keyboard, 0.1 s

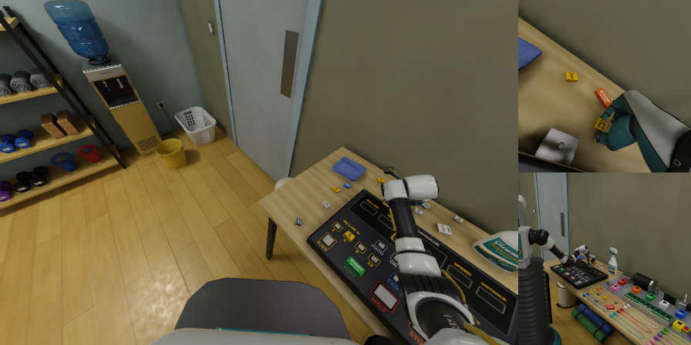R 573 632 393, -1 100 0, 85 1 52, 11, tips 15 27 124, 15 64 126, 7 44 75, -10 40 66, -21 39 60. Base. Camera 649, 0 75 67, 100 0 0

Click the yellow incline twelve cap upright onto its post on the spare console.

> x11 thumb 0 1 0
